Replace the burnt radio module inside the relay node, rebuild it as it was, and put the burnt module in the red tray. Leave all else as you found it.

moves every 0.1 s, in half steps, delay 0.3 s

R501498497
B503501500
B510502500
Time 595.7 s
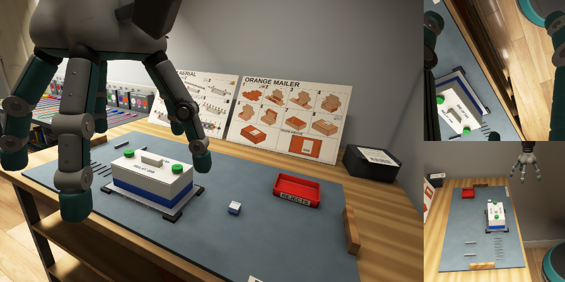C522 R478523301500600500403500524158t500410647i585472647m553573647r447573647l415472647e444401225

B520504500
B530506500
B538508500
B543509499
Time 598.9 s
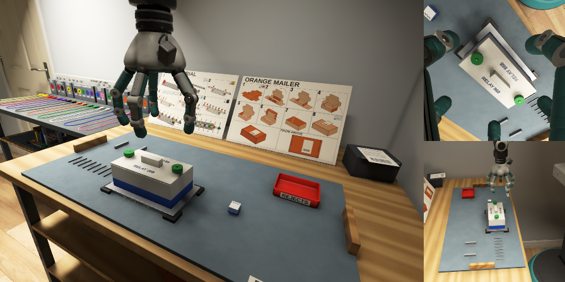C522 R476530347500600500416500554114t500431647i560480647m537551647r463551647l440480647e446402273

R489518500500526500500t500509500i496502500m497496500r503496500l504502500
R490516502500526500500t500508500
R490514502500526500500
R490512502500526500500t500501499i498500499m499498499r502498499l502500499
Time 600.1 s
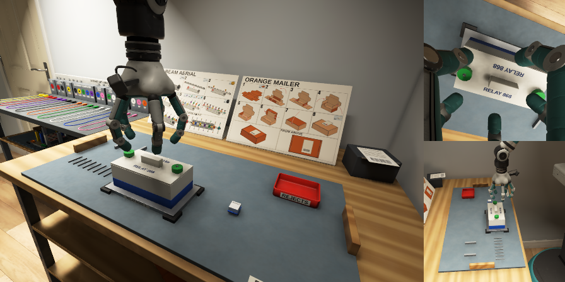C522 R471541349500600500450500587083t500450647i547485647m529540646r471540646l453485647e447406280

hold
hold
hold
hold
R500498496
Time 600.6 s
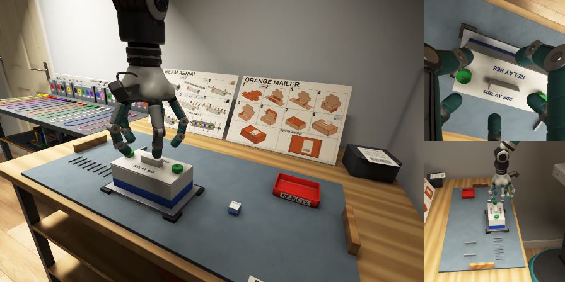C522 R471542348500600500450500587084t500450647i547484647m529541647r471540646l453484647e447406281

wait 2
R501498497
hold
Rt500502500i498501500m499498500r500499501l502501500
R501496497500506500500t500506500i495502500m497495500r502496501l505502500
R504496499500514500500t500509500i492503500m495493500r505493500l508503500
R506498500500530500500t500510500i490503500m494492500r506491500l510503500
R508502499500550500500t500510500i489503500m493491500r507491500l511503500
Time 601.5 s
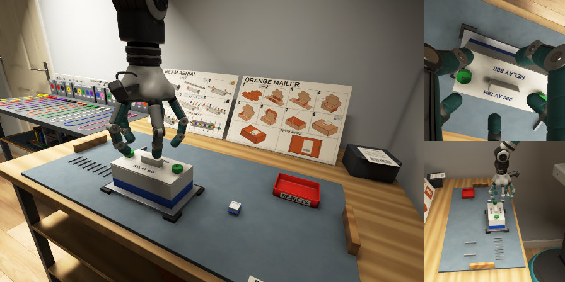C522 R471542348500600500450500587083t500450647i547485647m529540647r471540646l453485647e447406281

R511504500500574500500t500511500i489503500m493491500r507491500l511503500
R513504501500590500500t500511500i489504500m493490500r507491500l511504500
R515504501500598500500t500505498i494502498m496494498r504494498l506502498
R515506501500602500500t500519491i475508487m484478487r516478487l525509487
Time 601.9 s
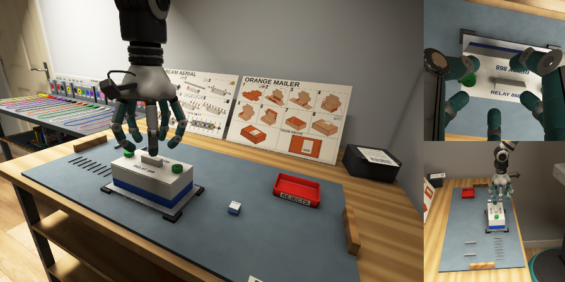C522 R472542348500600500471500596061t500462647i537488647m523532647r477531647l463488647e448406281

R515508501500604500500t500502500i498501500m499498500r501498500l502501500
R516508503500604500500t500498502i502499502m501502502r499502502l498499502
R514506503502602499500t500508496i488504494m492490494r508490494l512504494
R513506501502602499500t500498501i504499502m502503502r498503502l496499502
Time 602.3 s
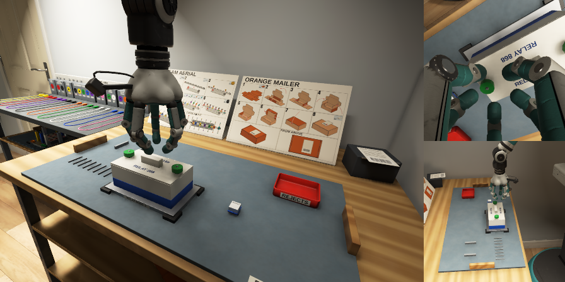C522 R475544349500600500542500591032t500475644i523493643m514519644r486519644l477493643e449408283

R515506501500602500500t500504499i494502498m496495498r504495498l506502498
R515506501500604500500t500493504i510497505m507509505r493508505l490497505
R516508503500604500500
R516508503500602500500
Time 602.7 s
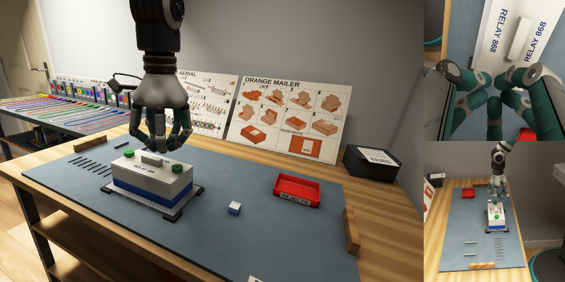C522 R478545350500600500594500535016t500482642i514495641m508512641r492512641l486496641e451409285

R513508501500602500500i503499502
R513506501502600499500l499499501
R513506501502592499500
R511506500500578500500
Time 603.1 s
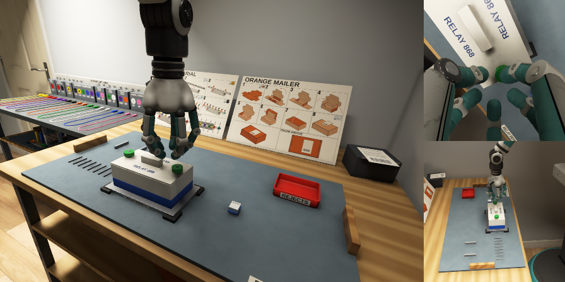C522 R481547351500600500591500458033t500475646i523493646m514520646r485519646l477493646e453411287

R508508499500554500500
R506510498500532500500
R502518499500516500500
R499526498
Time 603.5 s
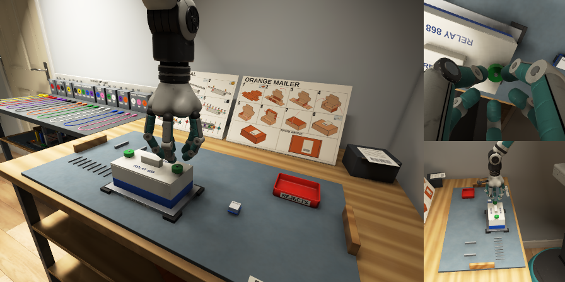C522 R484549352500600500544500410035t500475646i525492647m515521646r485520646l476492647e455412288

R499528498
R501526497
R501520497
R501514497
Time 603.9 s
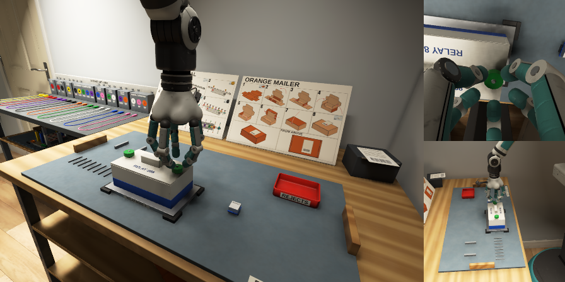C522 R484554352500600500529500404035t500475646i524492647m515521646r485520646l476492647e456414291

R499510498
R499506498
hold
hold
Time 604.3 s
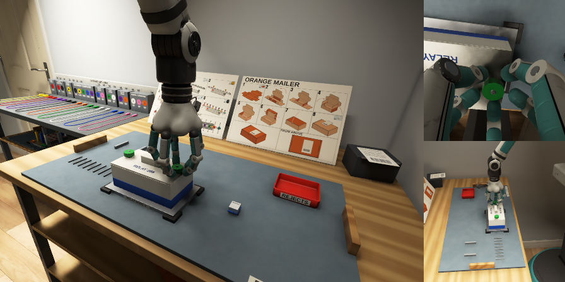C522 R484558352500600500529500404035t500475646i524492647m515521646r485520646l476492647e457417293

R500500496500496500500t500503500i497501500m499498500r502498500l503501500
R500496496500490500500t500504500i495501500m498497500r503497500l504501500
R501494497500480500500t500504500i495501500l504502500
R501496497500468500500t500504500i495501500m497497500r503497500l505502500
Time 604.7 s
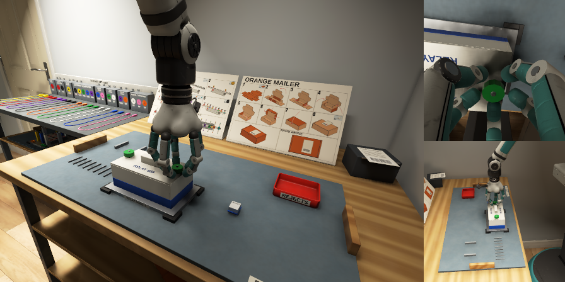C522 R484559352500600500530500405035t500475646i524493647m515521646r485520646l476492646e457417294

R501498497500452500500t500504500i495501500m497497500r503497500l505501500
R499498498500440500500t500499500i495502500m497497500r502497500l501500500
R501498497500434500500t500499500i495502500m498496500r502496500l499501499
R501498497500434500500i499500499m498496500r499500500
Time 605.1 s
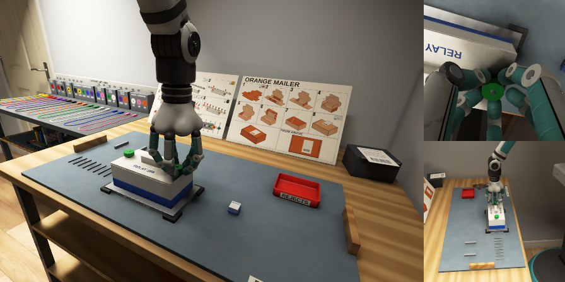C522 R484558352500600500548500412026t500479647i519494647m513518646r488517646l480493647e457417293

R501498497500440500500m497496500r500501500
R499500498500450500500m497496500
R499500496500470500500t500508496i486503493m494492494r508490494l510503495
Rt500516492i476506486m489483487r514481487l521506488
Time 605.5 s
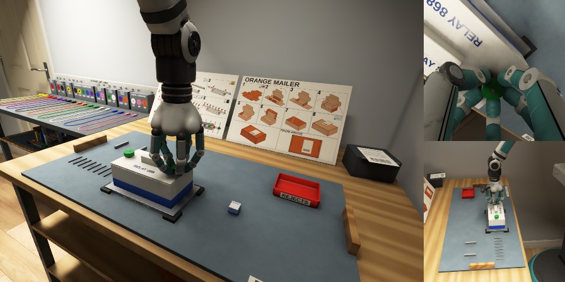C522 R485558352500600500583500445023t500479647i518496648m510514647r488515647l480493647e457417293

R499498496t500521487i468508478m484477478r518476480l528509481
Ri470507479m485477480r516477481l526508482
R499496496500500500500t500519489i472506481m487479482r514479483l524508484
R499496496500488500500t500517490i475504484m488481485r512480485l522507486
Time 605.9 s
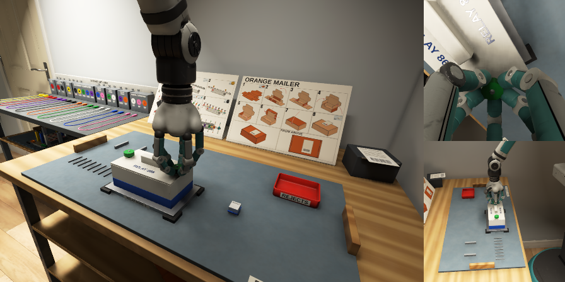C522 R485558352501600500592500461018t500480646i516497646m508512646r491513646l482494645e457417293

R499496496498470501500t500515492i476503486m490483487r511482487l521506488
R499496496498440501500t500514492i477503487m490484488r510483488l519505489
R499496496500412500500t500513493i478503488m491485489r509484489l518505490
R498498494500398500500r509484490
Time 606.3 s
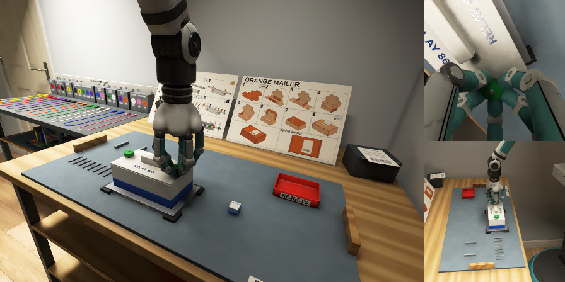C522 R485558352500600500595500468017t500481646i516498646m508512645r491513646l482495645e457417293

R498498494500396500500i479502488m492486490r508485490l517505490
R500498494498396501500t500513493l516505491
R500498494498396501500
R500498494500396500500l516504491
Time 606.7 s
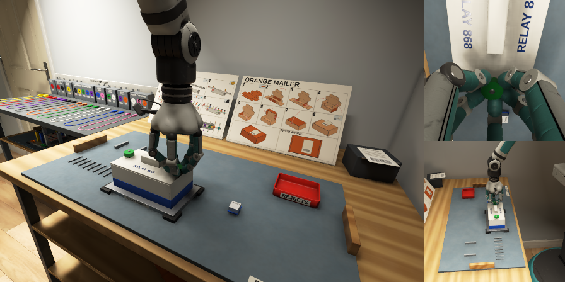C522 R485558353500600500594499533018t500480646i516497647m508512646r491514646l482494645e457417293

R502498493500396500500r507485490
R502498493500396500500
R503498492497396499500
R503498492499396498500
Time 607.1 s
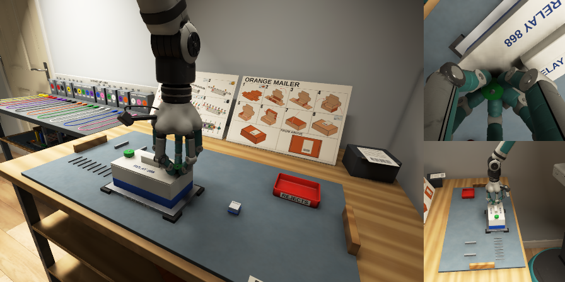C522 R484558353500600501543499590018t500480646i516497647m509512646r491514646l482495645e457417293

R504498494500396500500
R506498493500396500500
R507498495500396500500
R507498495499396498500t500512494i479501488m493486491r507484491
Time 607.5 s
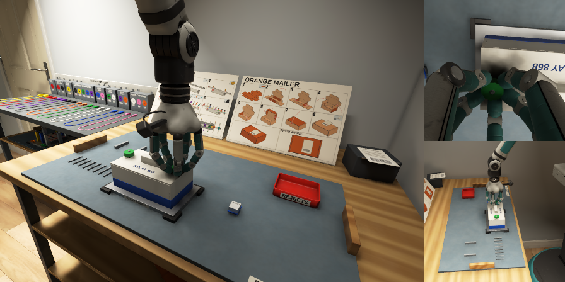C522 R484558352500600500466500594018t500481646i516498647m508512646r491514646l482495645e457417293

R507498497499396498500
R507498497500396500500
R507498497500396500500
R506498500502396499500
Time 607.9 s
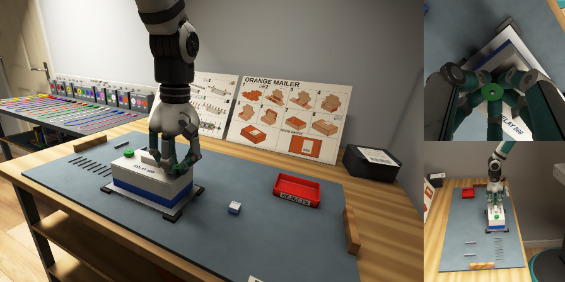C522 R483558352500600500409500542018t500481646i516498647m508513646r490514646l482495645e457417293

R506498500502396499500
R506498500500400500500
R504498500500420500500
R504498500502442499500
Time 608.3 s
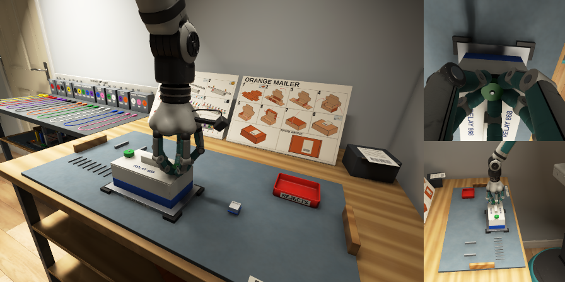C522 R484558352500600500406500465018t500481646i516498646m508513646r490514646l481495645e457417293

R504498500502468499500
hold
hold
R503496501t500509495i484502492m495489494r506488493l513503493
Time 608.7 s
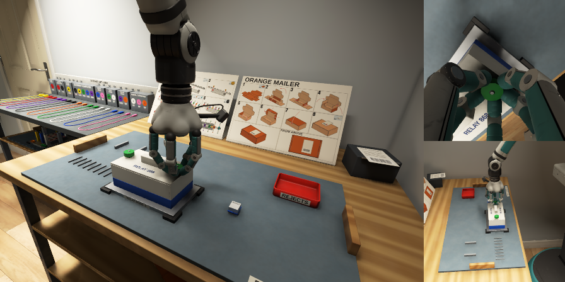C522 R484558351500600500438500422018t500481646i516498646m508512646r490514646l481495646e457417293

R503494501500504500500t500503499i494500498m498496498r502496498l505501498
R503492501502512499500t500499500i500499500m500501500r499500500l499500500
R503494501502524499500
R503494501502542499500i500500499m500500499r499500499
R503496501500560500500t500499499i501500499m500500499l500499499
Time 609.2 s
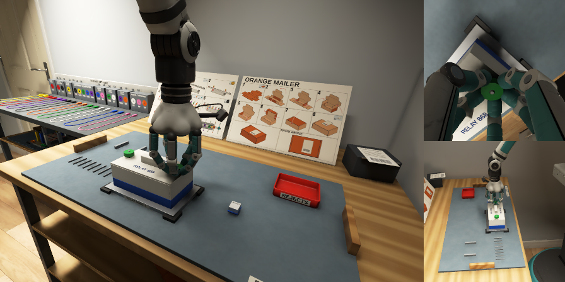C522 R484558351500600499439499421019t500480646i516498647m508513646r490514646l481495646e457417293

R503496501500580500500t500497500i503499499m501502499r498501499l498498500
R502498499500596500500m501502499l497498499
R499498498502602499500m500502499r498501500l498499500
R499498498502602499500
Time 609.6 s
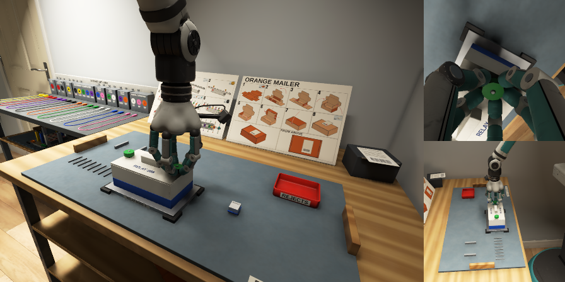C522 R484558352500600500418500442023t500479646i518497647m510515647r489517647l479495646e457416293

R501498497500602500500l501501500
R501498497500602500500m499500500
R501498497500602500500m499499500r501500500
R499498498500602500500l501500500
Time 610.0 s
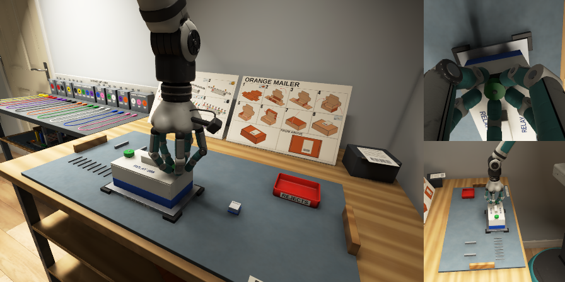C522 R484558352500600500401500513028t500477646i520496646m512517646r487518646l477493645e457416293

R499498498500602500500
R501498497500602500500
R501498497500602500500
R501500497502602499500
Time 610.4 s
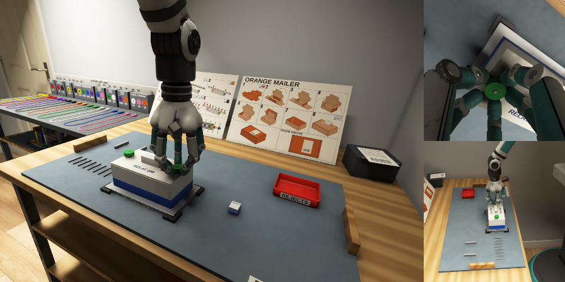C522 R484557352500600500439500579028t500477646i521496646m512517646r487518646l478494645e457416293

R502500499502602499500
R501498497501602502500
R501498497501602502500m498499499
R501498497500602500500m499499500
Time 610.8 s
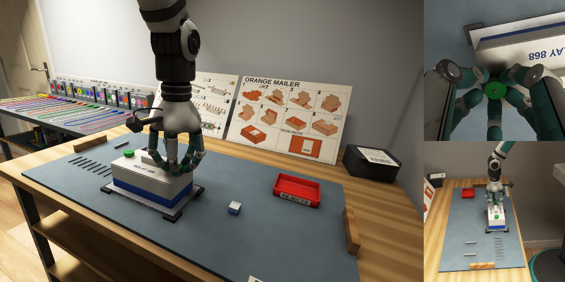C522 R484558352501600500511500599028t500477646i521496646m512517646r487518646l478494645e457416293

R499498498500602500500
R499498498500602500500
R501498497500602500500
R501498497500602500500m500501500r499500500
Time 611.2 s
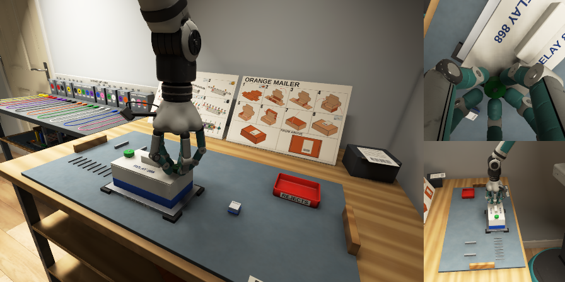C522 R484557352500600500578500563028t500477646i521495646m511517646r487518646l478494645e457416293

R501498497502604499500i501500500m501501500r499501500
R499498498502604499500i502499500m502503500l499499501
R499498498500602500500i503498500m503503500r499501500
R499500498500602500500t500499500i502498500r499501500l499499501
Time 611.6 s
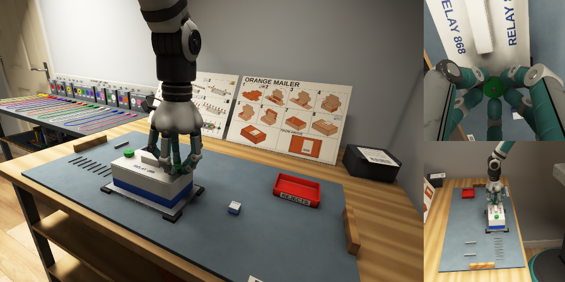C522 R484557352500600500600500491027t500477646i521496646m511516646r487518646l478494645e457416293

R501500497500602500500i501498500
R501498497500602500500
R501498497500600500500
R499498498500586500500
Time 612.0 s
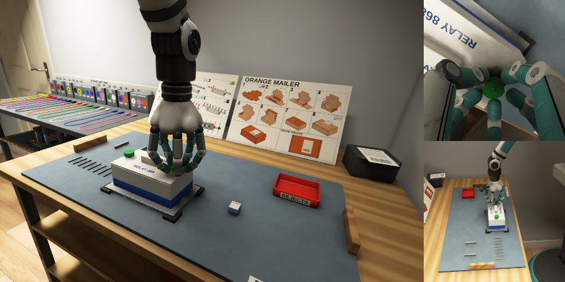C522 R484558352500600500564500423031t500476646i523494646m513519646r486519646l478493646e457416293

R499498498500566500500
R501498497500538500500
R501498497502514499500
hold
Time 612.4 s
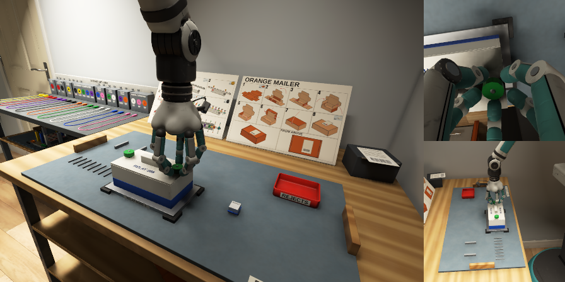C522 R484558352500600500497500400032t500476646i523493646m514520646r486520646l477493647e457416293

hold
R499500498498496501500t500501500i498500500m500499500r501499500l502501500
R498500501498494501500t500504500i496501500m498497500r503497500l505501500
R500500500500494500500
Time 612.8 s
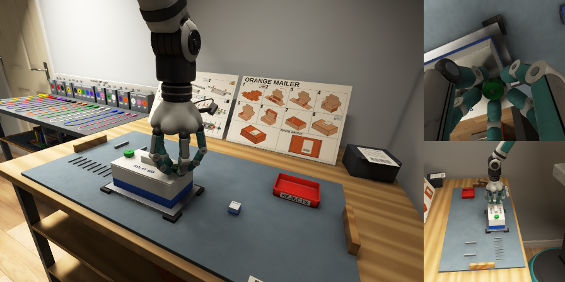C522 R484557352500600500479500402032t500476646i523493646m514520646r486520646l477493647e457416293

R501498497502490499500t500504500i496501500m498497500r502496500l505501500
R501498497500480500500t500504500i496501500m498497500r502496500l505502500
R499498498500464500500t500504500i496501500m498497500r503496500l500501499
R501500497500436500500t500504500i499500500m498496500r501500500l500501499
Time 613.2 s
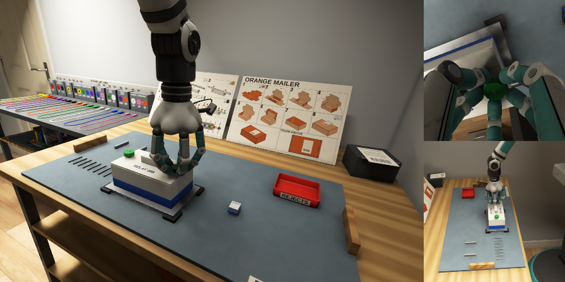C522 R484558352500600500482500402027t500479646i521494646m513518646r488518646l481493647e457417293

R501500497500412500500t500502499i496501498m498497498r503496498l506503497
R501500497500400500500t500506496i489503494m494492495r507490494l514505494
R501500497500398500500t500511493i483505490m491487490r512485489l520506489
R501498497500398500500t500512493i482505490m490486490r513485489l520506489
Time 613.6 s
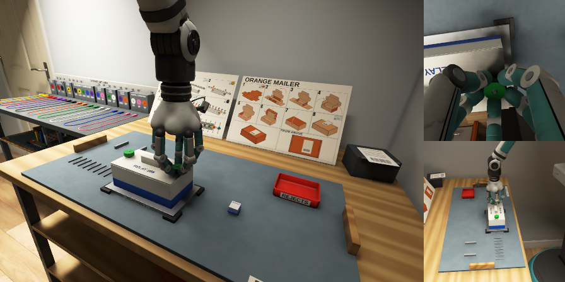C522 R484558352500600500512500401022t500482647i519494647m511516647r488516647l481493647e457416293

R501498497501396502500
R501498497501396502500
R501498497500398500500r512487490
R502498499500398500500
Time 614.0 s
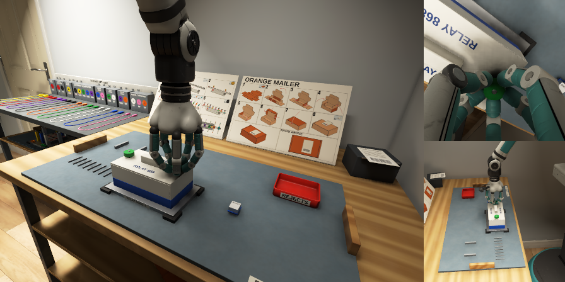C522 R484558352500600500577499437019t500483646i517495646m510514646r489514646l483494647e457416293

R502498499500398500500
R501498497500398500500
R501498497500398500500
R502498499500398500500
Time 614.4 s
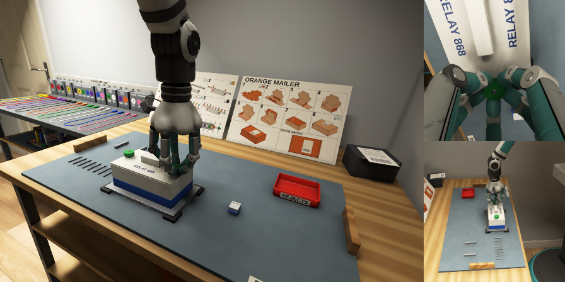C522 R484558352500600500600500510019t500483646i517495646m510514646r489514646l483494647e457417293

R502498499500396500500
R502498499500396500500i482504490r513487490l519505490
R502498499501398502500
R502498499501398502500
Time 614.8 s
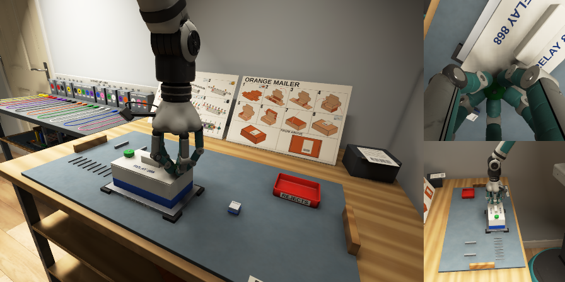C522 R484558352500600499564500576019t500483646i518495646m510514646r489514646l483494647e457417293

R501498497502398499500
R499498498502398499500
R499498498500398500500
R501498497500396500500i482504489m489488491l519504489
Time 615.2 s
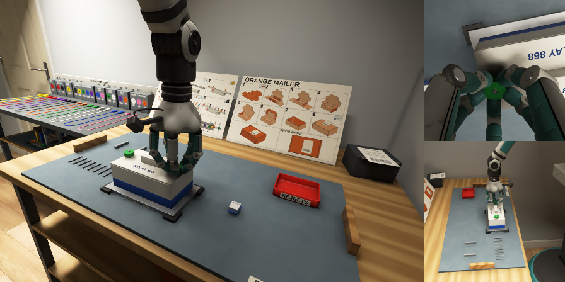C522 R484558352500600499492501600019t500483646i518495646m511514646r489514646l484494647e457417293

R501498497500396500500
R501498497500398500500
R501500497500398500500
R501498497500398500500
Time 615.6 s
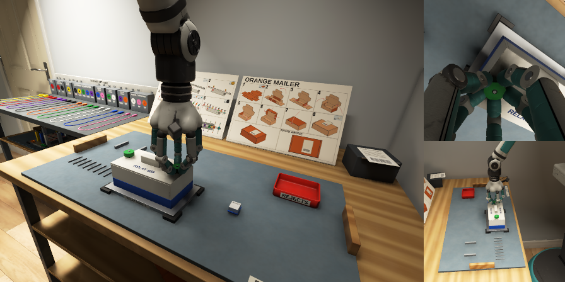C522 R484558352500600500424500565019t500483646i518494646m511514646r489514646l484494647e457416293

R501498497500398500500
R501500497500398500500
R501498497500400500500
R501498497500418500500l519503489
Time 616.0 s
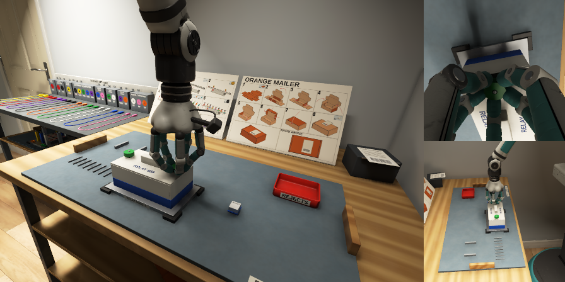C522 R484558352500600500400500493019t500483646i517495646m510514646r489514646l484494647e457416293

R501500497500442500500
R501500497500470500500
hold
hold
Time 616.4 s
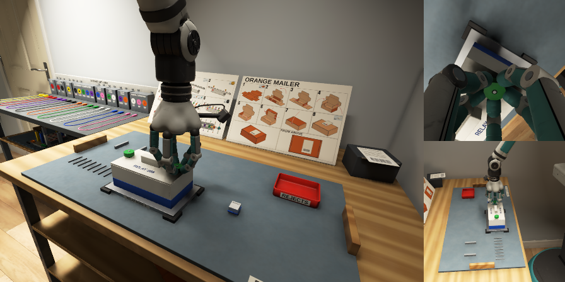C522 R484558352500600500429500430019t500483646i517495646m510514646r489514646l484494647e457416293

R501498497t500509496i486503493m493490494r510490493l515502493
R501498497500504500500t500503499i495501498m497497498r504497498l505501498
R501498497500512500500t500499500i501500500m500501500r500501500l499500500
R501498497500522500500
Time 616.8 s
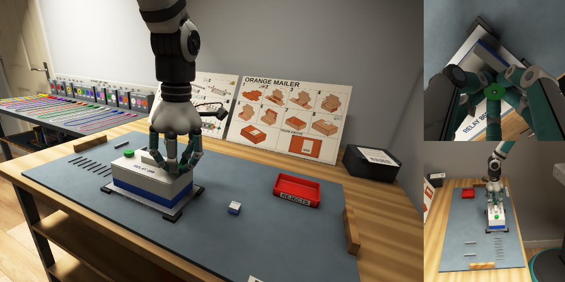C522 R484558352500600500439500421019t500483646i517495646m510514646r489514646l484494647e457416293

R501500497500538500500t500499499m500501499r500500499
R501500497500558500500i501500499r499500499l500499499
R499498498500580500500t500497500i503499500m501502500r498502500l498498500
R499498498500594500500t500496500i504499500m502504500r497503500l497498499
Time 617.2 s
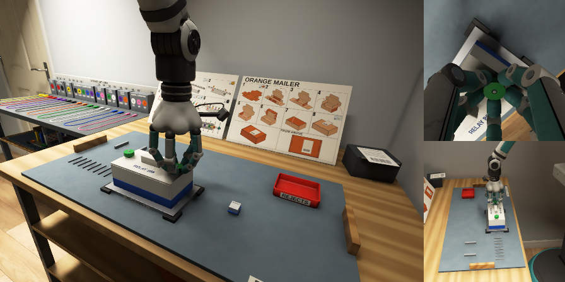C522 R484557352500600500429500429023t500481646i519494647m511516646r488516647l481494648e457416293

R499498498500600500500t500496500i503499500m502503500
R501498497500602500500t500498500m501501500l497499500
R502498499500602500500r500501500l498500500
R502498499500602500500i501499501m501500501r500501500
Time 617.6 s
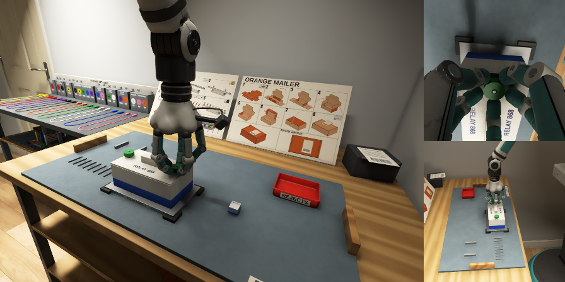C522 R484558352500600500401500484029t500478646i522493646m513518646r486518647l479492647e457416293

R499498498500602500500t500499501
R499498498500602500500
R501498497500602500500
R501500497500602500500
